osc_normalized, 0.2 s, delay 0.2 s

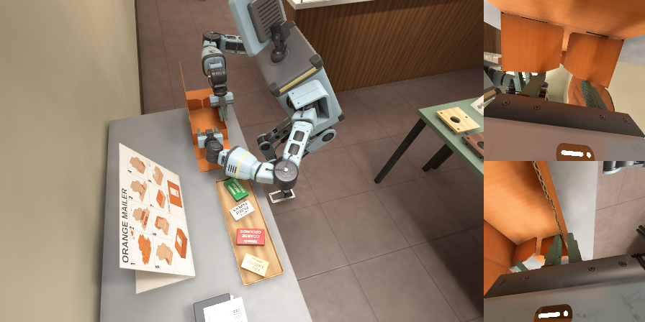R 420 81 86, -1 38 -93, -100 1 2, 13. L 514 142 83, 2 -95 -31, 100 1 5, 68. Base. Camera 563 1036 1000, -15 -59 -80, -97 23 1

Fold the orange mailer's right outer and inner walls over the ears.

[0.038, -0.203, 0.030, -0.044, 0.045, -0.206, 1.00, 0.000, 0.000, 0.000, 0.000, 0.000, 0.000, -0.21, 0.000, 0.000, 0.000]
